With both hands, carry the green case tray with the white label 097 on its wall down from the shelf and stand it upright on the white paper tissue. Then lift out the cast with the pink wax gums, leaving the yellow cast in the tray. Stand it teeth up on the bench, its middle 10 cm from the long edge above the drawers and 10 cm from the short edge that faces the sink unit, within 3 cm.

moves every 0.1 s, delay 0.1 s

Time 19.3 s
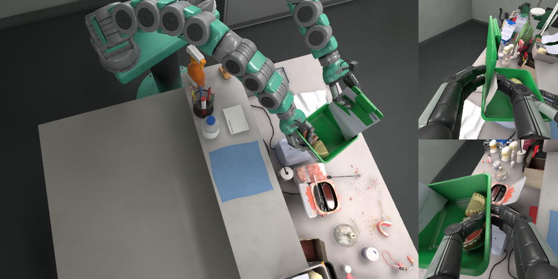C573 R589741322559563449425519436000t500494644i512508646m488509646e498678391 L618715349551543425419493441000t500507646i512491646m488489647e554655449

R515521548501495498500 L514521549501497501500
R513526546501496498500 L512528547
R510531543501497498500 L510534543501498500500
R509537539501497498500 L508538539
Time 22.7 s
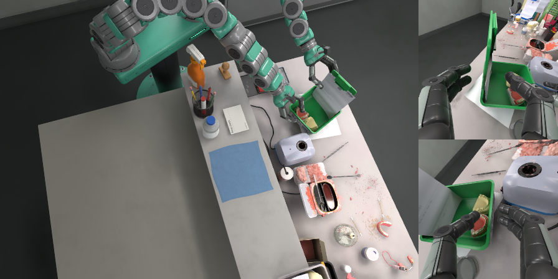C573 R595778363565563457432522430030t500476646i512524646m488524646e507699421 L623763394554545429423493437060t500539645i512462647m488462647e576690489

R473456499500505513500e485459512 L488502505506501507500
R469461493499506514500e485467508 L484503503509502511500
R467470489499505514500e487476504 L480503502511501514500
R471480488499504512500e490484501 L479501500512501515500
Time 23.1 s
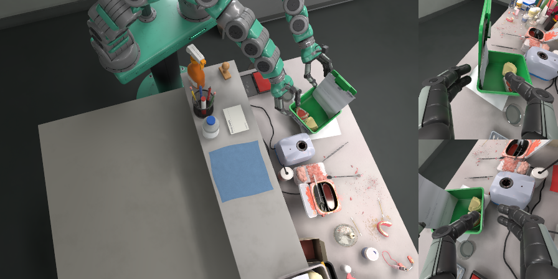C573 R584761362551572453425510434031t500475646i512523646m488524646e502683426 L617764396547559434423490437060t500539645i512462647m488462647e572681486

R476488489498504509500e494488499 L481500498512500515500
R482495489498503506500e498492499 L484501494512500515500
R486498491498502504500e499495499 L484504489512500515500
R492499494498502502500e499499502 L487507484511500515500
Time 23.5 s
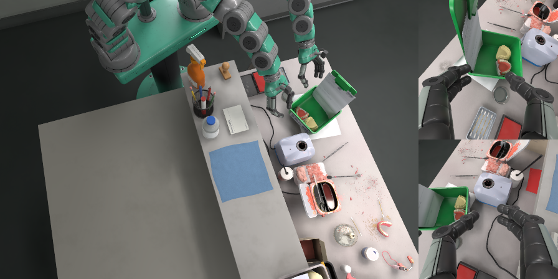C573 R574756358541575449422500438031t500475646i512523646m488524646e499677427 L608766395532577445425485435060t500539645i512462647m488462647e564665471

R497498497497501500500e499502504 L491509480511499515500
R502498499497500498500 L494512475512499515500
R505497500497499496500 L497515471511499515500
R509496502498499494500 L500515469509499513500
